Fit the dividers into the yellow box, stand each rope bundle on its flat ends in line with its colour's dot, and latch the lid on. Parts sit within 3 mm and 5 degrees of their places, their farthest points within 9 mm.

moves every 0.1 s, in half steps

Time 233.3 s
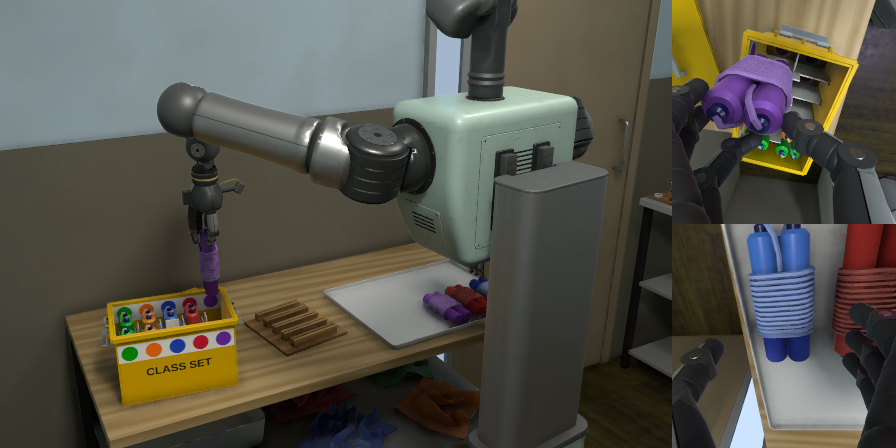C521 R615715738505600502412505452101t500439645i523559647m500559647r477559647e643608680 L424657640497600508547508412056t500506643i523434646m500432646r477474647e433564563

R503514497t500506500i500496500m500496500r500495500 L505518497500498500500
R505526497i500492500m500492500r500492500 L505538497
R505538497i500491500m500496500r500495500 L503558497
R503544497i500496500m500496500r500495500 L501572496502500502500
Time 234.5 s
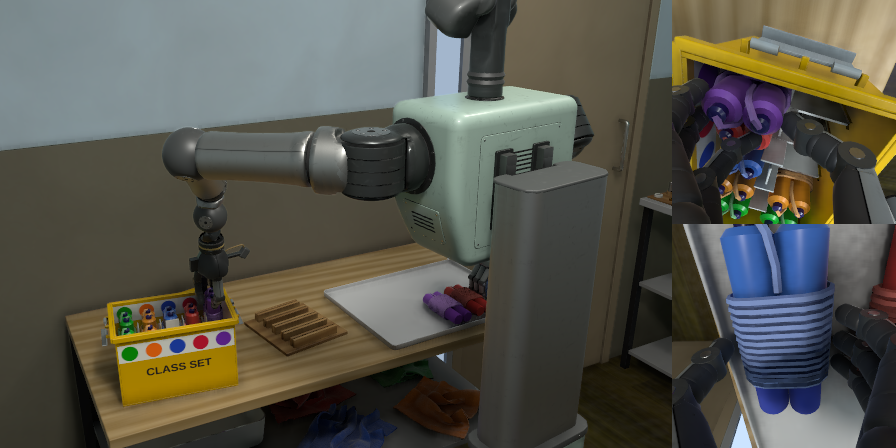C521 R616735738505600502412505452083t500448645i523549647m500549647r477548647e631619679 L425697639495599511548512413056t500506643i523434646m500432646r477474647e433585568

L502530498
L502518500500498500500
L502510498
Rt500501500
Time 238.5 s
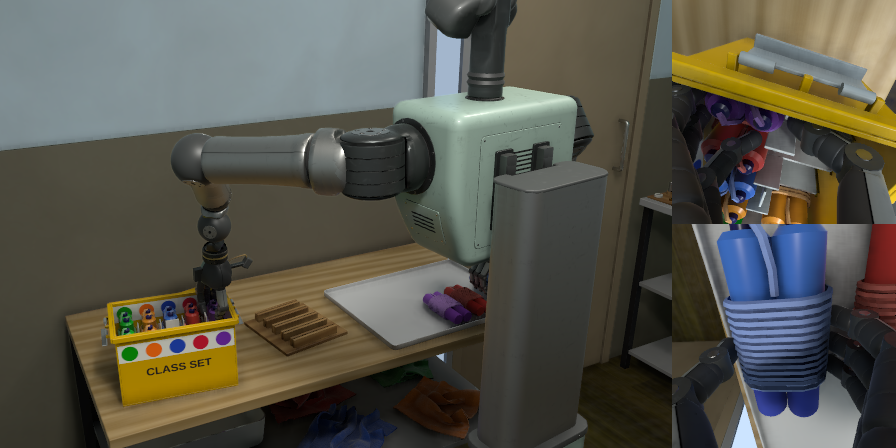C521 R615728738503600501412503453068t500455645i523541646m500540646r477540646e637614679 L426703640494600508550509414062t500512643i523433647m500432648r477474647e435589573

R450430477489518515500 L500458498
R432438472486524520500 L500448498m500499499
R421448469484526522500 L500444498500504500500t500501501i500499500
R414454466483526522500 L500440500498512500500e500462502
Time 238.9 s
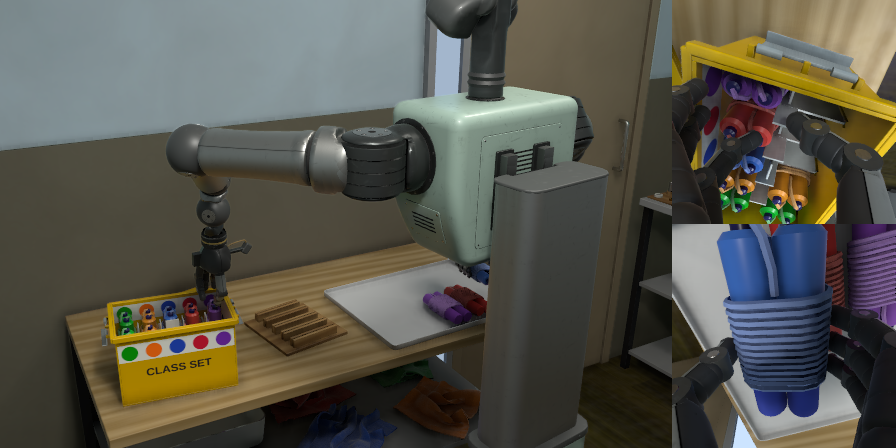C521 R603716733491599494406490466068t500455645i523541646m500540646r477540646e641610679 L426694640494599508549510414062t500511643i523433646m500431647r477474647e434584570

R414458464480526521500e479496509 L502442502498520500500e504460507
R410460463478526521500 L507440505496526501500t500501501
R412462465478524519500 L509444504496530501500
R412464463478524519500 L514446507496532501500
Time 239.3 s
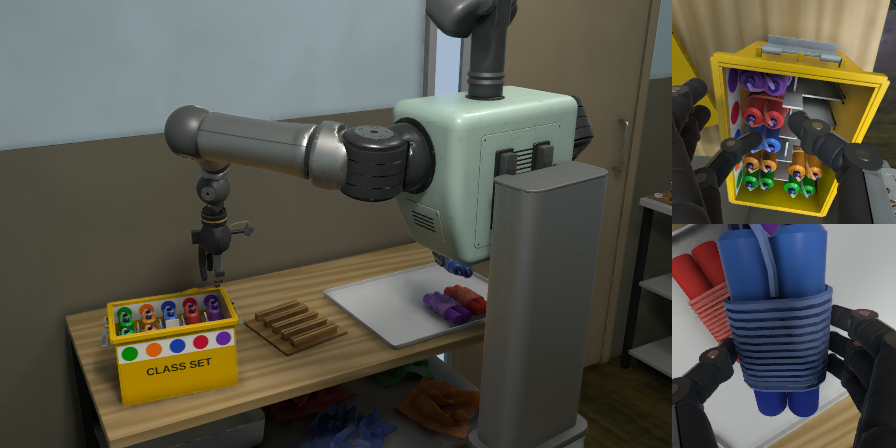C521 R581706725471594481405469490068t500455645i523541646m500540646r477540646e638610680 L427680641495600507532508405064t500513645i523432647m500431647r477474647e434575570

R412464463477524517500 L515448511498532500500
R414466462475524518500e471508509 L519448512498532500500
R410466463473524518500e467506509 L522448516496532501500
R412468465473522516500e464510506 L522452517496532501500
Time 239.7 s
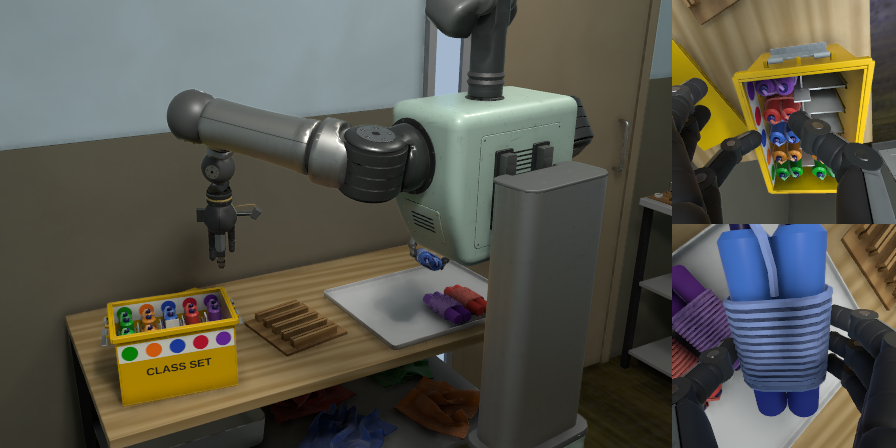C521 R561699717455584471411457515068t500455645i523541646m500540646r477540646e634612681 L431669645496600506508506400064t500513645i523432647m500431647r477474647e436568572

R412468465473520516500 L525454521498532500500
R412468465473520514500 L527456520498532500500
R410468463471520515500 L530456522498532500500
R412470463471518515500 L530460522498530500500
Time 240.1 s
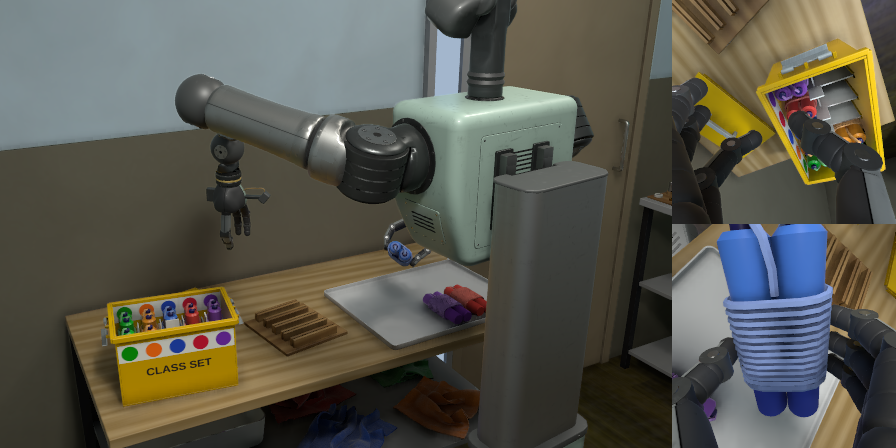C521 R541692710441571462420453537068t500455645i523541646m500540646r477540646e627616681 L436660650497600505483504401064t500513645i523432647m500431647r477474647e439562576

R409470461468518513500 L532460525498532500500e529472537
R412470463468518513500 L532464525498532498500
R409470461468516513500 L533462529498532498500
R411472461468514511500 L535466527498532500500
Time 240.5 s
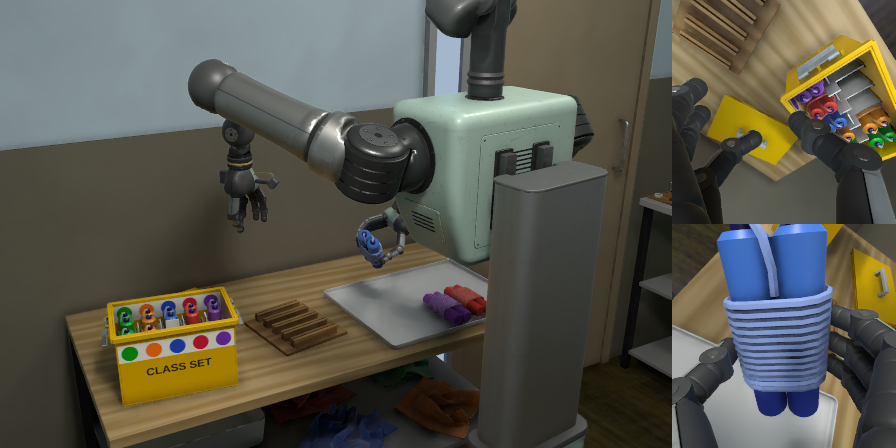C521 R521686702429555455430458558068t500455645i523540646m500540646r477540646e618622679 L443652656498600503460502408064t500513645i523432647m500431647r477474647e445556583

R407470462466514512500 L535466529498532500500
R409470461466512512500 L537470528498532500500
R409470461466510512500 L537472528498532500500
R409472459466510512500 L538472530498532500500
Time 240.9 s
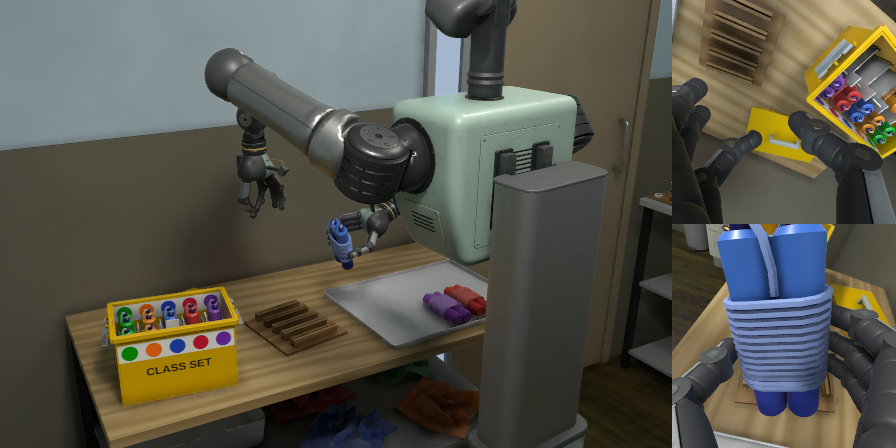C521 R500679694421536450439469573068t500455645i523540646m500540646r477540646e604627676 L451645663499600502439501421064t500513645i523432647m500431647r477474647e452552590

R409472459465510510500 L538474530498532498500
R411474461463508510500 L540478530500532498500
R411472461463506510500e391476480 L540480530500530500500
R411474461465504510500e389470472 L540486530500530500500
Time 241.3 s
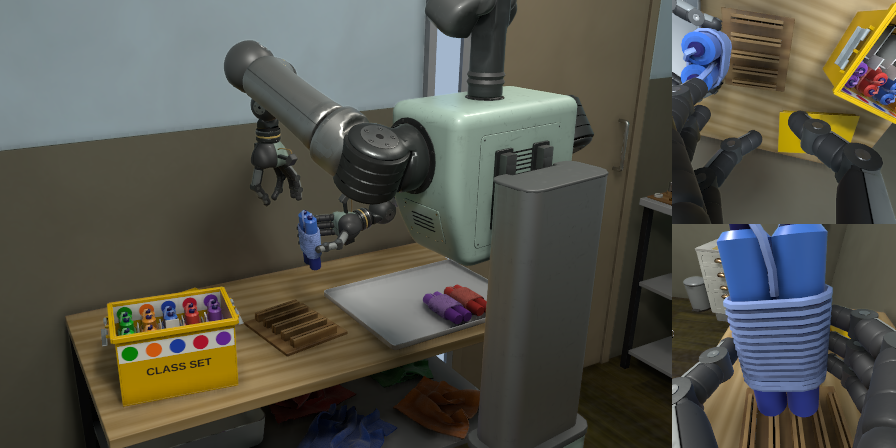C521 R480674687416514447445487583068t500455645i523541646m500540646r477540646e584626672 L459641671500600501422500438064t500513645i523432647m500431647r477474647e460550597

R422476462469504509500 L535494527500528498500
R442480470477502507500 L527498519500522498500
R469488480486502503500 L516500509500512500500
R487492487 L511500502
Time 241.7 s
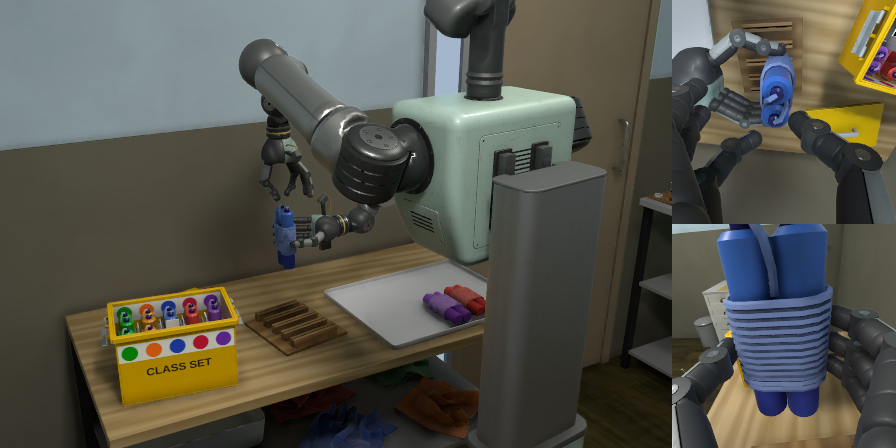C521 R466670681415501447447499585068t500455645i523541646m500540646r477540646e570623666 L465640676501600500413501451064t500513645i523432647m500431647r477474647e466550602

hold
L502498498500500500500
R505496495500500500500
hold
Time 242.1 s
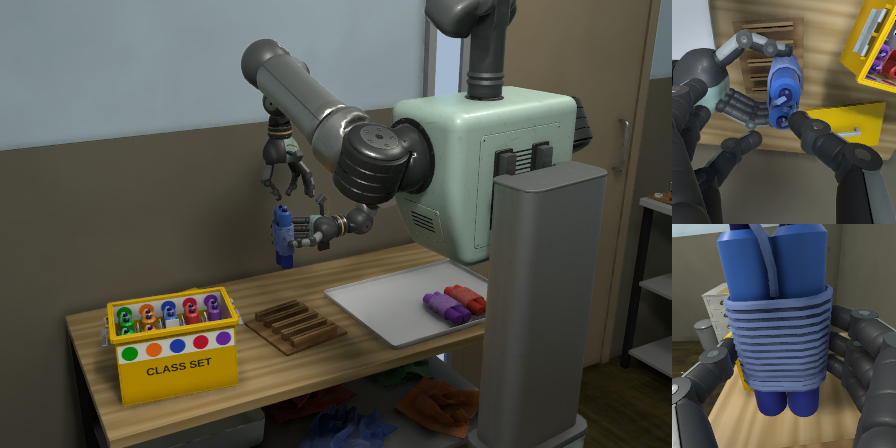C521 R466670681415500447447500585068t500455645i523541646m500540646r477540646e569623666 L465640676501600500413500452064t500513645i523432647m500431647r477474647e467550602

hold
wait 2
L503498495
R507494494
L503498495
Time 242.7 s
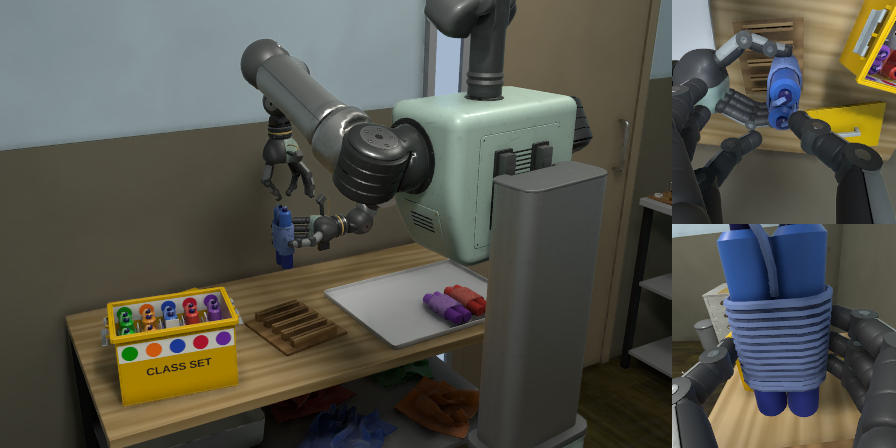C521 R466670681415500447447500585068t500455645i523541646m500540646r477540646e569623666 L465640676501600500413500451064t500513645i523432647m500431647r477474647e467550602

hold
hold
hold
L500508498500502500500t500520500i500504500m500503500r500494500
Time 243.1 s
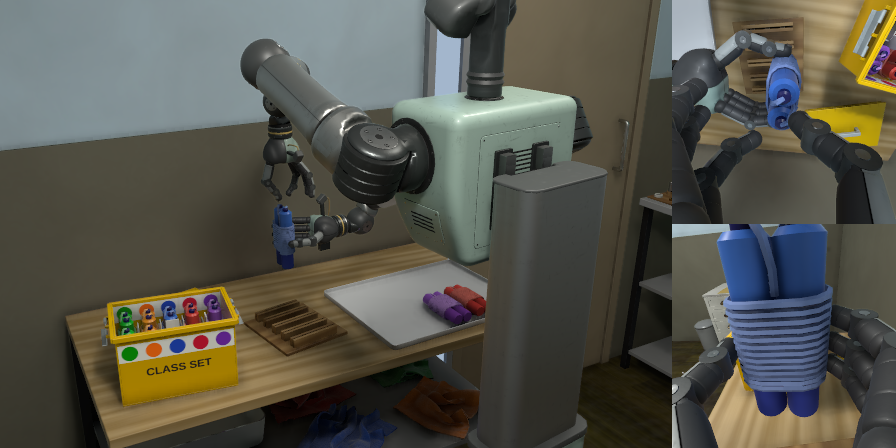C521 R466670681415500447447500585068t500455645i523541646m500540646r477540646e570623666 L465640676501600500412501452064t500513645i523432647m500431647r477474647e466550602

L498520500i500507500m500507500
L498530500498502500500i500510500m500510500e512518516
L500536500i500511500m500511500
L502532498i500511500m500511500
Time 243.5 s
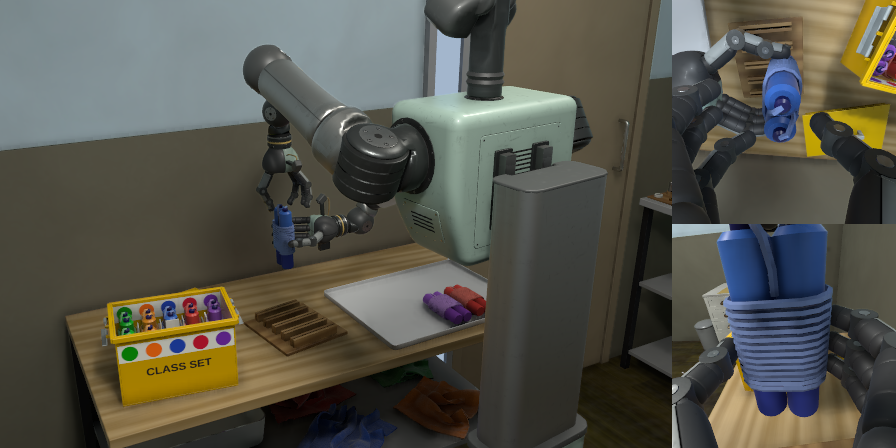C521 R466670681415500447447500585068t500455645i523541646m500540646r477540646e570623666 L465648677500600499412500453071t500532645i523444647m500443647r477469647e467553604

L503524497t500502500i500511500m500511500
Li500511500m500511500
L501502496i500512500m500511500
L501498496i500512500m500511500
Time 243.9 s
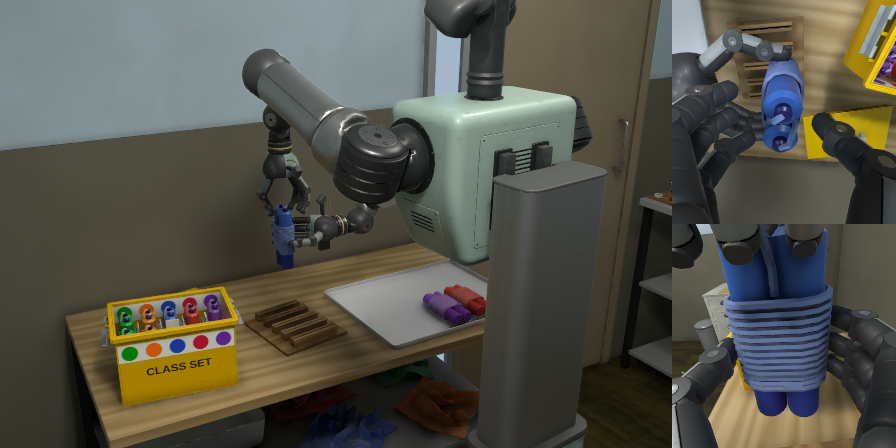C521 R466670681415500447447500585068t500455645i523541646m500540646r477540646e570623666 L465650677500600499412500453061t500533645i523456647m500454647r477468647e467555604

Li500512500m500512500
Lt500499500i500505500m500505500r500501500
Lt500495500i500505500m500505500r500505500
L501502496i500505500m500505500
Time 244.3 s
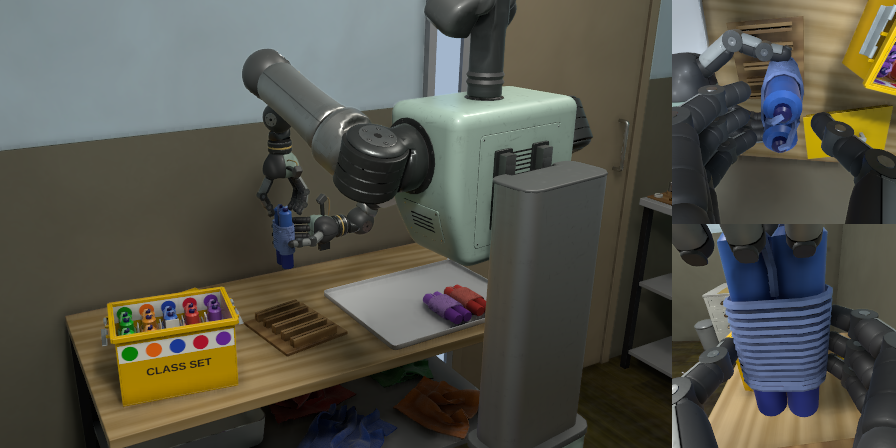C521 R466670681415500447447500585068t500455645i523541646m500540646r477540646e570623666 L465650677500600499412500453050t500531645i523466647m500464647r477471647e467555604

L501504496t500495500r500505500
L501504496t500495500i500505500m500505500r500506500
L502502498t500495500i500505500m500505500r500505500
Lt500495500i500505500m500506500r500506500
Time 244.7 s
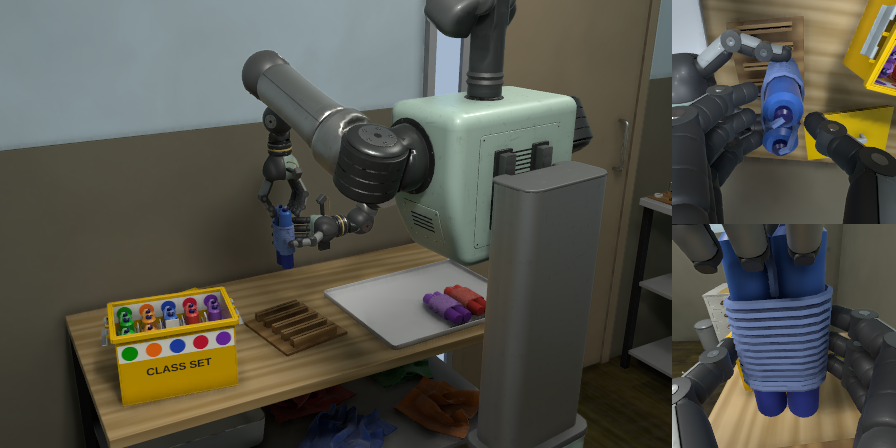C521 R466670681415500447447500585068t500455645i523541646m500540646r477540646e570623666 L465651677500600499412500453038t500526645i523472647m500470647r477476647e467555604

Lt500495500i500505500m500506500r500500499
Lt500495500i500505500m500506500r500499500
Lt500499500i500505500m500506500
Lt500501500i500505500m500506500
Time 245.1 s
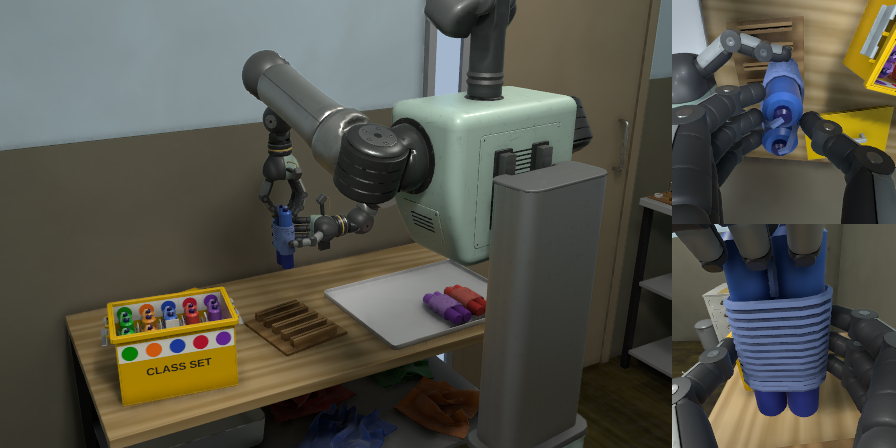C521 R466670681415500447447500585068t500455645i523541646m500540646r477540646e570623666 L465651677500600499412500453030t500523645i523477647m500475647r477475647e467555605

Li500505500m500501500
Li500505500
Lt500498500i500501500m500502500r500501500
Lt500488496i500504498m500508498r500506498
Lt500478491i500510496m500513496r500512496
Lt500474488i500513495m500515495r500514496
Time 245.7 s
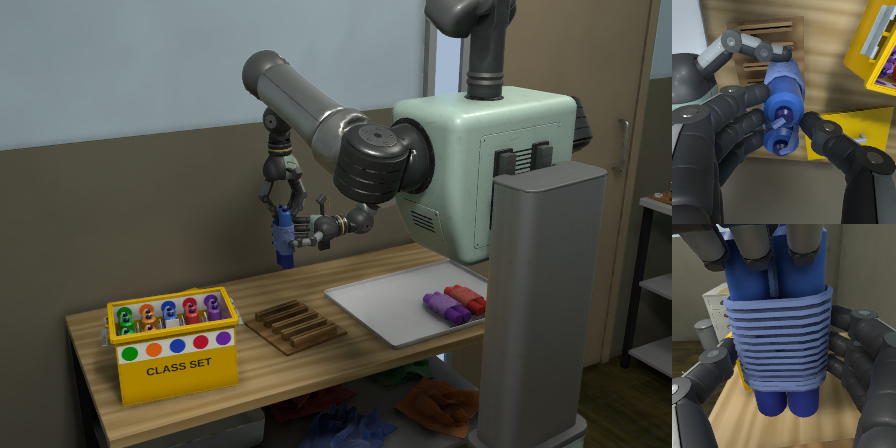C521 R466670681415500447447500585068t500455645i523541646m500540646r477540646e570623666 L465651677500600499412500453028t500522645i523480647m500477647r477477646e467555605

Rt500527495i500486498m500486498r500485498 Lt500478491i500512496m500514496r500511497
Rt500510500i500494500m500495500r500494500 Lt500480492i500511497m500513496
Rt500499500i500501500m500501500r500501500
hold
Ri500501500m500501500r500501500
Rt500499500
Rt500498500i500502500m500502500r500502500
Rt500494500i500508500m500508500r500508500
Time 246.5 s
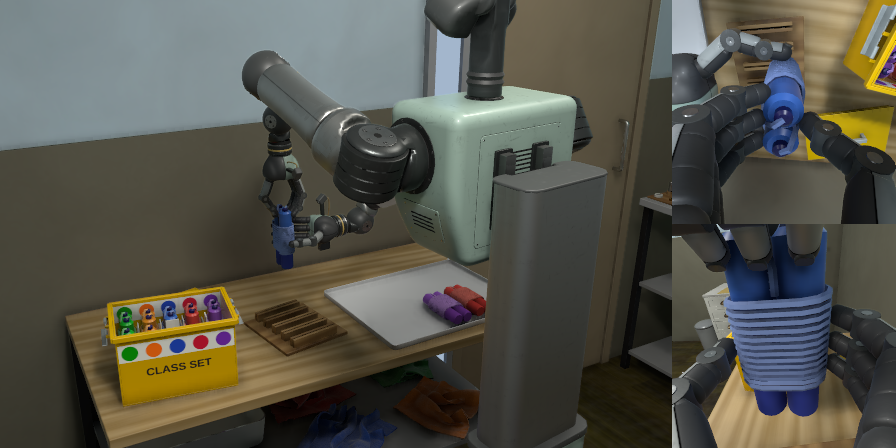C521 R466670681415500447447500585073t500452645i523543647m500543647r477543647e570623666 L465651677501600499412500453026t500521644i523481646m500477647r477477646e467555604

Rt500491500i500511500m500511500r500511500
Rt500489500i500512500m500512500r500512500
Rt500490500i500510500m500510500r500510500
Rt500494500
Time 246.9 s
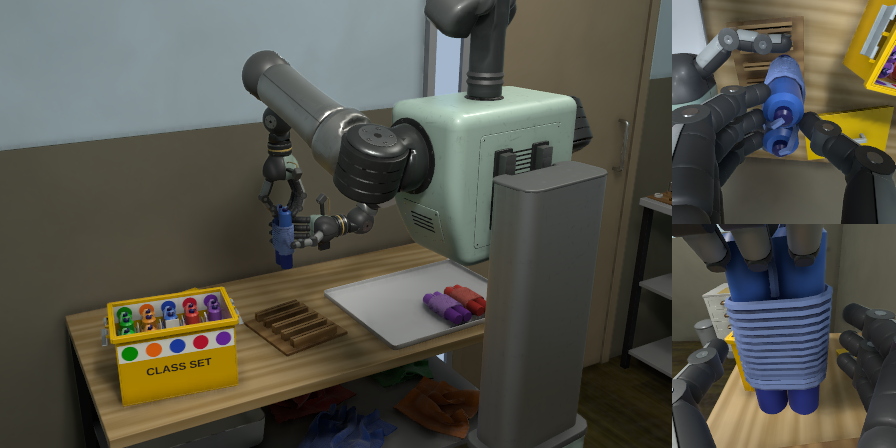C521 R466670681415500447447500585096t500442645i523555647m500555647r477555647e570623666 L465651677500600499412500453026t500521644i523481646m500477647r477478646e467555605

hold
Rt500499500
hold
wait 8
R505496495
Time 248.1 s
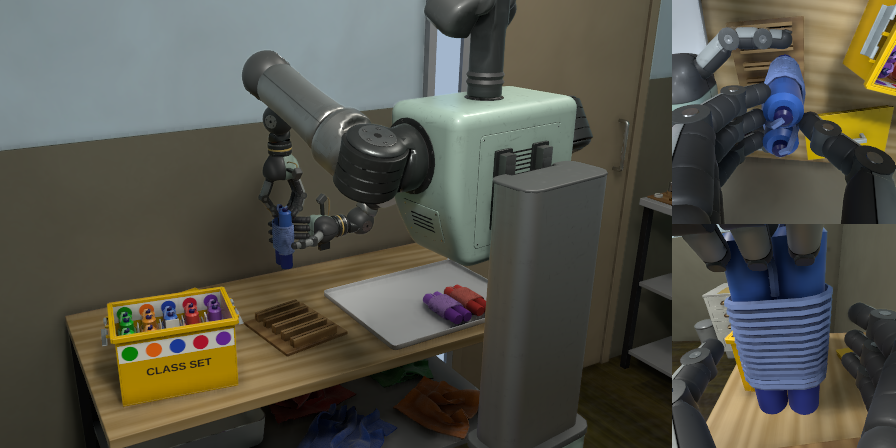C521 R466670681415500447447500585101t500439645i523558647m500558647r477558647e570623666 L465651677500600499412500453026t500521644i523481646m500477647r477478646e467555605

R510496498
R524496507 L501496494
R540496515 L496496491
R557498524508500498500 L483494479500502500500
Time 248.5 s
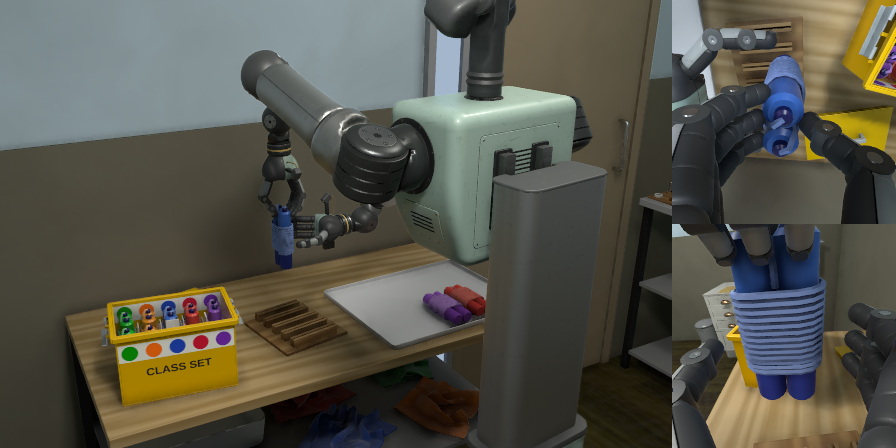C521 R471670683415500447447500585101t500439645i523558647m500558647r477558647e573624668 L464651676501600499412500453026t500521644i523481646m500477647r477478646e466555604

R567502526518500496500 L467490464502504500500
R576508526525498494500 L450488450502504500500
R578510519533496492500e582512527 L439492440500504500500
R580512517537494492500e594514524 L436496436500504500500t500478491i500513496m500515495r500512497e453504455
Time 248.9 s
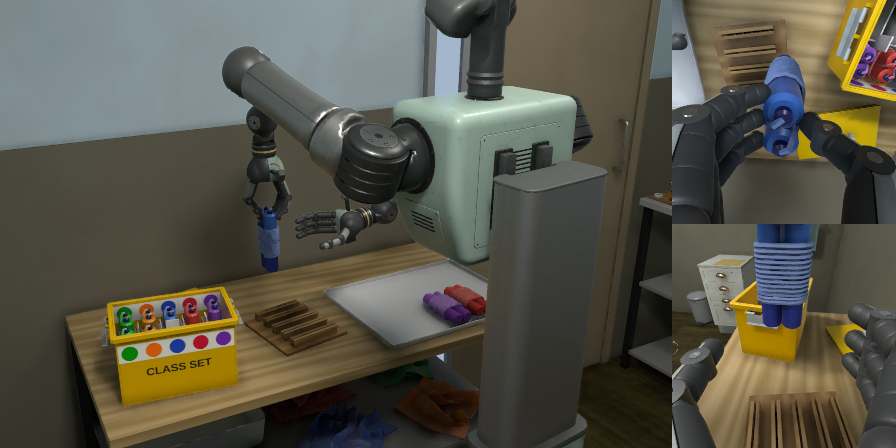C521 R486673691416514448446487583101t500439645i523558647m500558647r477558647e588626674 L454650667501600500410500455026t500521644i523481646m500477647r477478646e457552595

R580514517537494490500e582504518 L439496438500504500500t500475489i500514495m500517494r500513496
R578514519537492490500e567492516 L437498438500506500500t500473487i500515494m500518493r500515495
R578516519535490490500 L437500440500506500500
R576518518535490490500 L439502438500504502500
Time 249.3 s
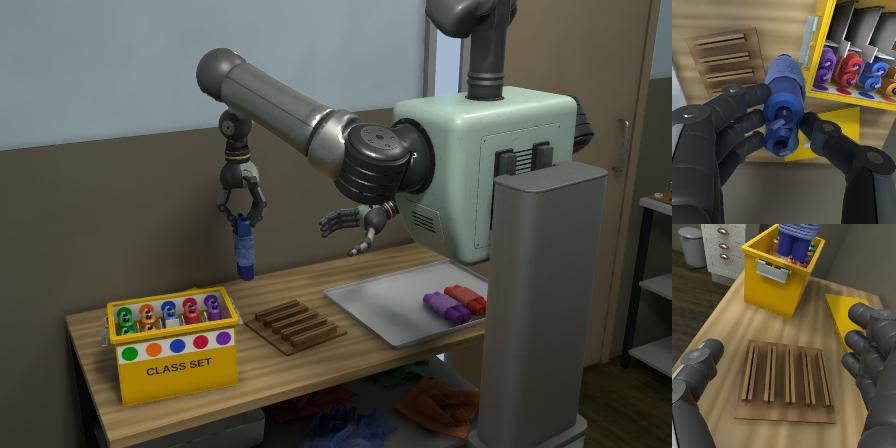C521 R503677696421535450440469574101t500439645i523558647m500558647r477558647e607627677 L440650654501600500409501459026t500521644i523481646m500478647r477478646e447552583

R576518520535488490500 L437500438500504502500m500518494e465514455
R576518518535488490500 L439502440500504500500e468520458
R574518520534486488500 L437504438498504500500
R576522518532484489500 L437502438498506500500
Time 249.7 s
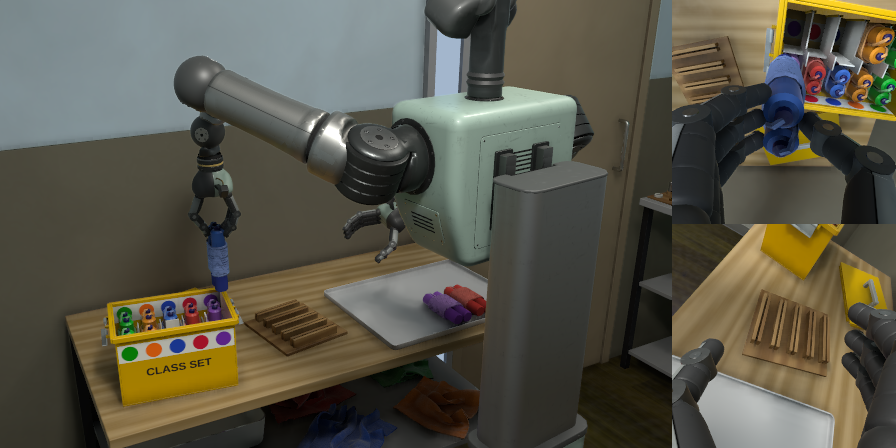C521 R520682701429554455431457558101t500439645i523558647m500558647r477558647e620622679 L426651641501600499407500462026t500521644i523481646m500478647r477478646e439554571

R577520522532484489500 L437502440500504502500
R577522522532484487500 L437506438500504502500
R576520520532482487500 L439508438500504502500e479522462
R574520518532480487500 L442510443500504500500e482522467
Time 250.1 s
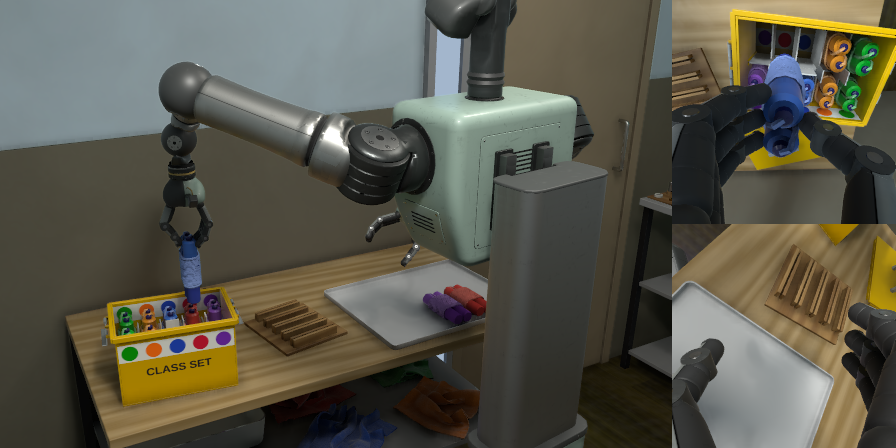C521 R534687705438568461422452541101t500439645i523558647m500558647r477558647e629617680 L414652630500600500406500465026t500521644i523481646m500478647r477478646e435556561

R576522520529480485500 L447514446500504500500e488516474
R576524520529478485500 L463512461
R574524520527478486500 L479508478500502502500
R575524522527478484500 L494502491
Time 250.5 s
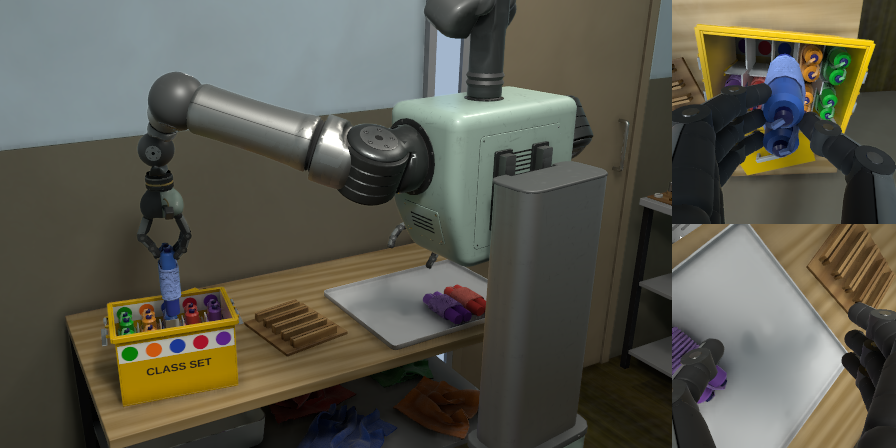C521 R553693711453583470412455514101t500439645i523558647m500558647r477558647e636613680 L404655620500600500405500468026t500521644i523481646m500478647r477478646e432559555

R576526520527476484500
R574524518525476484500
R574524520523476483500
R574526520522476481500
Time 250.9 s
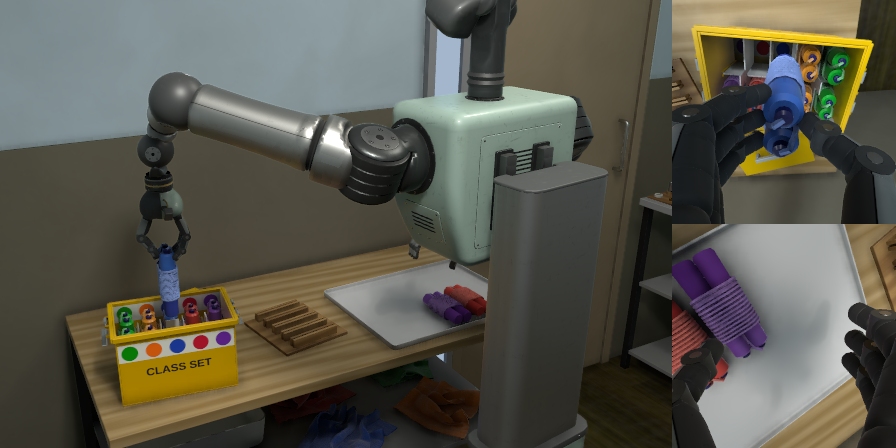C521 R567699715467592479407465492101t500439645i523558647m500558647r477558647e641609680 L404656620500600500405500468026t500521644i523481646m500478647r477478646e432559555

R572530519522474481500
R569532517520474479500
R572532519520474479500
R568534518518474480500
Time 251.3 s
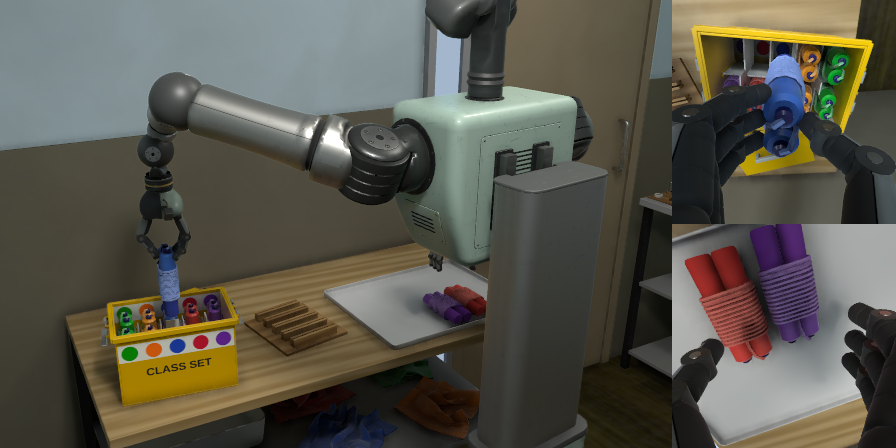C521 R585707721486599491407484467101t500439645i523558647m500558647r477558647e643608679 L404656620500600500405500468026t500521644i523481646m500478647r477478646e432559555

R560538513516476480500
R541532509513482485500
R528522506509488488500
R513510501
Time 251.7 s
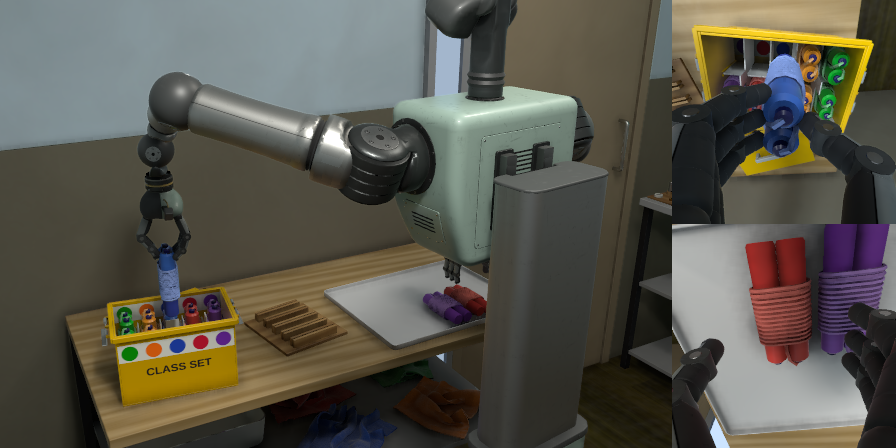C521 R595714724499600499412499453101t500439645i523558647m500558647r477558647e644609679 L404655620500600500405500468026t500521644i523481646m500478647r477478646e432559555

hold
R502498498500500500500
hold
Rt500502500i500499500r500499500 L502498498
R500504498t500506500i500496500m500496500r500496500 L502506498
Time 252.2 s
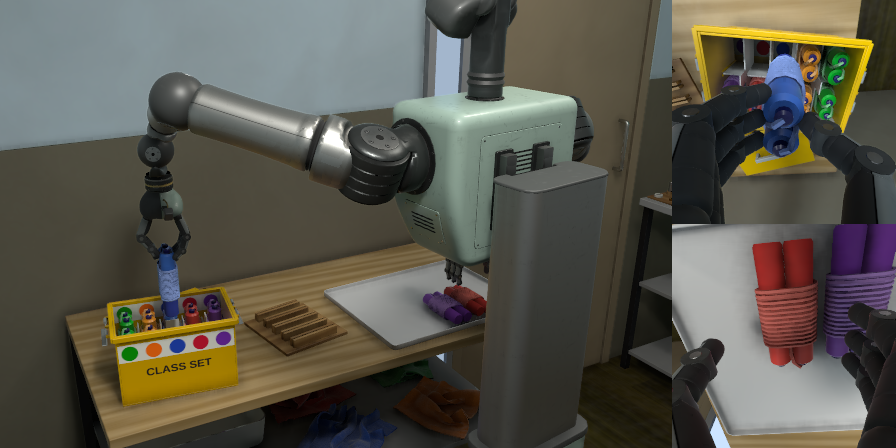C521 R596715724500600500412500453100t500440645i523558647m500558647r477558647e644609679 L404656620500600500405500468026t500521644i523481646m500478647r477478646e432559555

R500514500m500493500r500493500e486504503 L503518497502502498500
R502530502500498500500i500495500m500496500r500496500e480508504 L503540497e492534510
R505540503i500495500m500496500r500496500 L503562497e492546510
R502544502500498500500i500495500m500496500r500496500 L501574496e493554514
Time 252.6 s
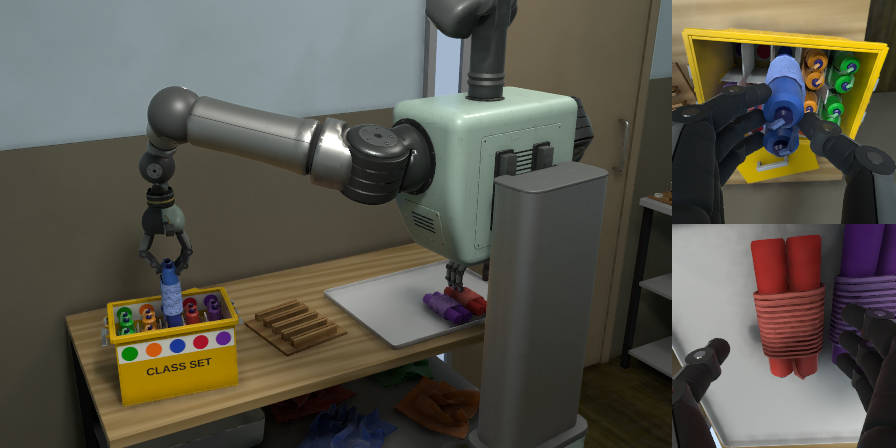C521 R596722725500600500412500452090t500445645i523552647m500553647r477552647e641611679 L404667620501600500405501469026t500521644i523481646m500478647r477478646e431565556

R500544500t500502500i500496500 L501578496e492560512
R502540500t500503500m500497500 L503578493e498550517
R504538499t500504500 L504580491e500544516
R505532497t500502500i500499500r500499500 L505578493e502548518
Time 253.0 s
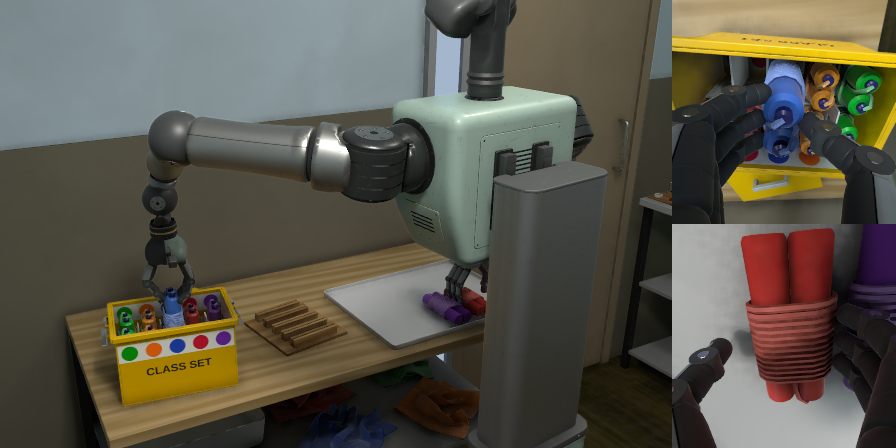C521 R596731725500600500413500452084t500447645i523550647m500549647r477549647e636616679 L405684619501600500405501469026t500521644i523481646m500478647r477478646e430576558

R506522499t500507500i500495500m500496500r500496500 L501578494e502558518
R504518499t500513500i500492500m500493500r500492500 L502570498e506554519
R504512501r500493500 L502558498e506542519
R504508499t500498500i500503500m500502500r500503500 L503540497
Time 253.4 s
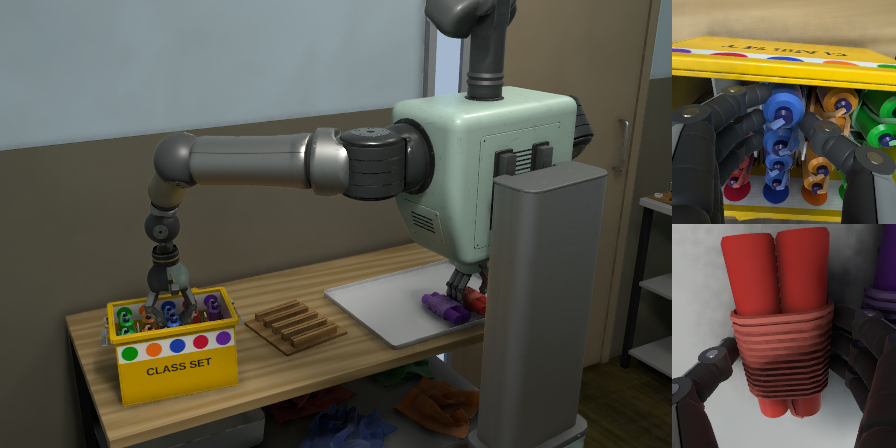C521 R597735726500600500413500452072t500455645i523545647m500545647r477545647e634619678 L404699619501600500405501469026t500521644i523481646m500478647r477478646e431586561

Rt500494500i500505500m500505500 L502522498
Rt500493500i500505500m500505500r500505500 L502508498
Rt500496500m500502500r500502500
Rt500499500i500501500
hold
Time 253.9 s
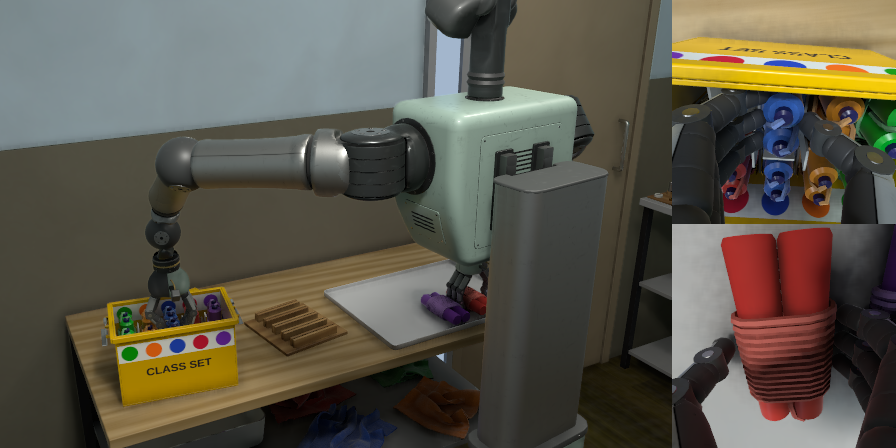C521 R597736726500600500413500452082t500449645i523549647m500549647r477549647e634619678 L404702619501600500405501469026t500521644i523481646m500478647r477478646e431588561

hold
hold
R500498500 L502496500
R498500502
hold
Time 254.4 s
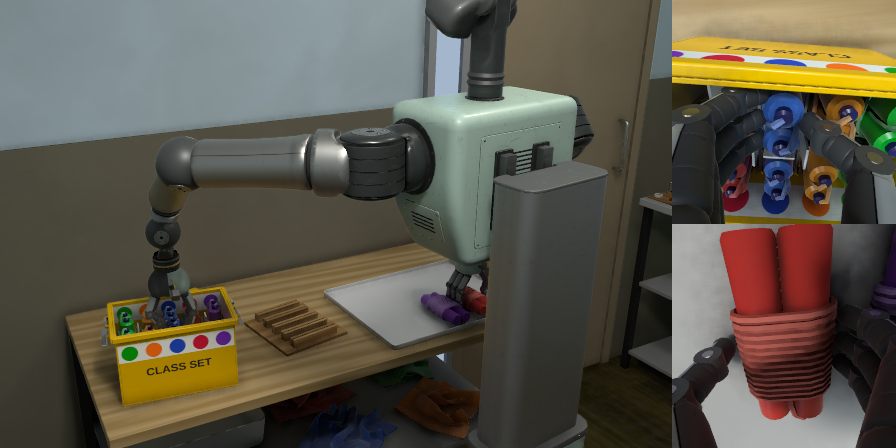C521 R597736726500600500412500452082t500450645i523549647m500549647r477549647e633619678 L404701619501600500405501469026t500521644i523481646m500478647r477478646e431588562

hold
hold
Rt500504500i500496500m500497500r500497500 L502500498
Rt500505500i500495500m500496500r500496500 L502506498498500502500
Rm500496500r500496500 L502510498
